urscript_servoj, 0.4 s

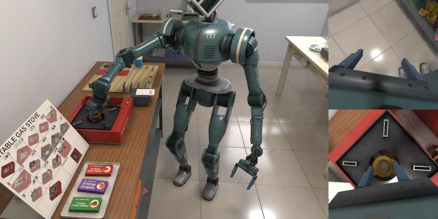R joints 70 28 -71 53 49 -97 -66, 598 -346 905, -2 -41 -91, -100 4 0, 54. L joints -11 18 -1 34 -64 25 -123, 224 370 467, 51 -17 -84, -34 -94 -2, 110. Torso joints 432. Base. Camera 1327 548 1618, -71 -46 -53, -54 84 -1
servoj([1.2276, 0.4869, -1.2407, 0.9204, 0.8490, -1.6944, -1.1477]) # right
rq_move(130) # right
servoj([-0.1859, 0.3167, -0.0110, 0.5944, -1.1177, 0.4368, -2.1406]) # left
rq_move(0) # left
set_torso([0.432])
set_base([0.000, 0.000, 0.0000])

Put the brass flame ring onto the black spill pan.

servoj([1.2290, 0.4915, -1.2382, 0.9326, 0.8508, -1.7026, -1.1439]) # right
rq_move(153) # right
set_base([0.000, 0.000, -0.0001])
